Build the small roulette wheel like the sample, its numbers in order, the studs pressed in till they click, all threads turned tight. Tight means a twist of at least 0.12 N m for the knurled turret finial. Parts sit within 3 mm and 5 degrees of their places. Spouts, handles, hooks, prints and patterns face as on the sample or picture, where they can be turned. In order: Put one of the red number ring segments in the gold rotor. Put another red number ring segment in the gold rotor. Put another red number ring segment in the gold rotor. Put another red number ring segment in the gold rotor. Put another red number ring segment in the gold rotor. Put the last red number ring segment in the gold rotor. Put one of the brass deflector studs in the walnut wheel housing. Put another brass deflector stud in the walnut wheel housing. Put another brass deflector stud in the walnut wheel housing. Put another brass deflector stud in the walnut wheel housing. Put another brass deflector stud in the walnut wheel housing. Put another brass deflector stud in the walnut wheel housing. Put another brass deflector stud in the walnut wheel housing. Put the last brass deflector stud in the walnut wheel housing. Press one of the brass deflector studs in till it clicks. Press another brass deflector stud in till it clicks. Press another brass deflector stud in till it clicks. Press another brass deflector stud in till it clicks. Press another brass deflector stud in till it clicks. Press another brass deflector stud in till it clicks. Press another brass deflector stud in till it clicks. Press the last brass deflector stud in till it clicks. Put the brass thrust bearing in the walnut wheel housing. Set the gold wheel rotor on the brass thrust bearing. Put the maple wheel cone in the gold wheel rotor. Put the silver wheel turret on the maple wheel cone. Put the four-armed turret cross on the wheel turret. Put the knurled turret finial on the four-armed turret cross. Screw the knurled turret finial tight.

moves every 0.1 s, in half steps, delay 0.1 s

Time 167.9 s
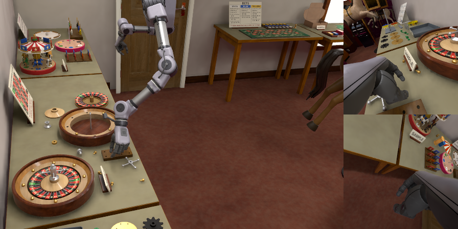C530 R433722845549586512413547517010t515529624i522564626m505544574r489540566l473538559e511671849 L451753576467594490457494590013t515473625i522434626m505456574r489460566l473462560e512664646

R476464451494468513500 L502500500
R478464457496470515500
R482468467500474514500
R487474474500478512500
R491482481499484508500
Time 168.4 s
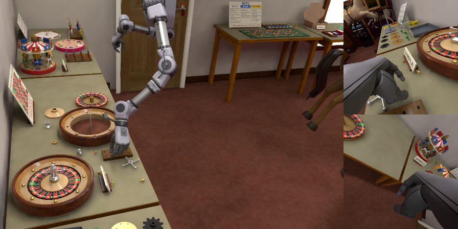C530 R427714835533592521407535493010t515529624i522564626m505544574r489540566l473538559e512676835 L451753576467594490457494590013t515473625i522434626m505456574r489460566l473462560e512664646

R494490489501490504500
R495498495500494502500
R497502496500498502500
hold
hold
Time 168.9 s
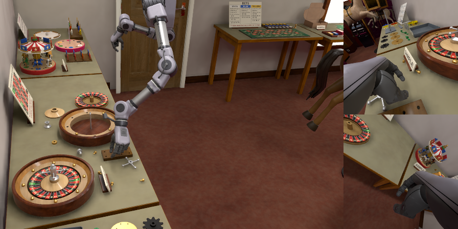C530 R426713834530593523406533488010t515529624i522564626m505544574r489540566l473538559e512677832 L451753576467594490457494590013t515473625i522434626m505456574r489460566l473462560e512664646

hold
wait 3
R500500498
hold
hold
hold
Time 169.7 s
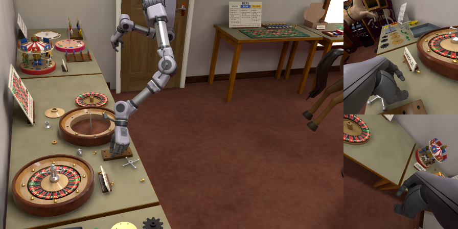C530 R426713834530593523406533488010t515529624i522564626m505544574r489540566l473538559e512677831 L451753576467594490457494590013t515473625i522434626m505456574r489460566l473462560e512664646

B500501501
B503505510
B509513527
B515521545
R497500494 B518527557
B519530561
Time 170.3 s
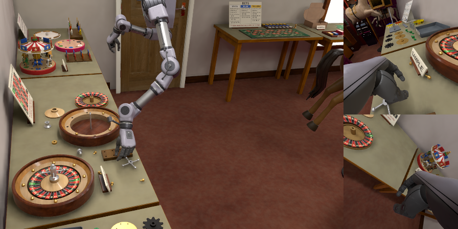C530 R415713820527593526408533479010t515529624i522564626m505544574r489540566l473538559e499677824 L465753566468594487449494586013t515473625i522434626m505456574r489460566l473462560e520664641

B519529559
B516523549
B510515532
B504506513
hold
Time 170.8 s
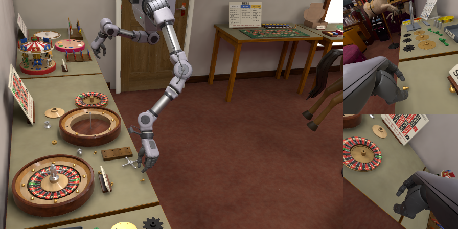C530 R399713793523593530413533464010t515529624i522564626m505544574r489540566l473538559e483677812 L491753551471594482435494576013t515473625i522434626m505456574r489460566l473462560e531664635

hold
hold
hold
hold
L500502500
